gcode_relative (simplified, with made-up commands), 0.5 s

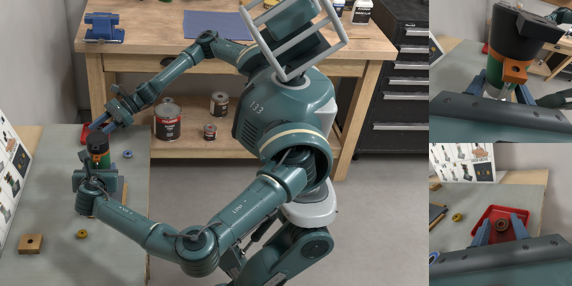R 580 -228 35, 78 46 -42, 51 -86 -1, 44. L 528 48 117, 0 -94 -34, -100 0 0, 58. Base. Camera 356 1043 988, -11 -78 -61, -99 8 7

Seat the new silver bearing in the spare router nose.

T1 G91 G1 X-3.1 Y1.1 Z29.3 A0.0 B0.0 C0.6 S40.8
T2 G91 G1 X0.0 Y0.0 Z0.0 A0.0 B0.0 C0.0 S46.4
